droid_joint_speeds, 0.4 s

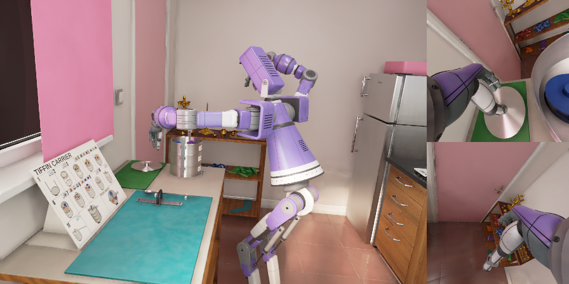R joints 19 124 32 89 115 -76 17, 464 -370 480, 0 0 -100, 100 0 0, 96, tips 15 -12 123, 21 106 124, 4 106 125, -13 107 122. L joints 114 64 -97 83 95 -46 -8, 594 338 137, 0 0 -100, -91 41 0, 44, tips 15 -17 124, 23 -76 126, 6 -76 125, -10 -40 66. Torso joints 445. Base. Camera -806 1432 623, 64 -73 -24, -74 -67 6

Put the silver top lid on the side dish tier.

[0.01, 0.00, 0.00, 0.00, 0.00, 0.00, 0.00, 0.00, 0.000, 0.000, 0.000, 0.000, 0.000, 0.000, 0.000, 0.000, 0.000, 0.000, 0.000, 0.000, -0.38, -0.35, 0.18, -0.88, 0.39, 0.10, -0.70, 0.55, 0.000, 0.000, 0.000, 0.000, 0.000, 0.000, 0.000, 0.000, 0.000, 0.000, 0.000, 0.000, 0.000, 0.000, 0.000, 0.000]
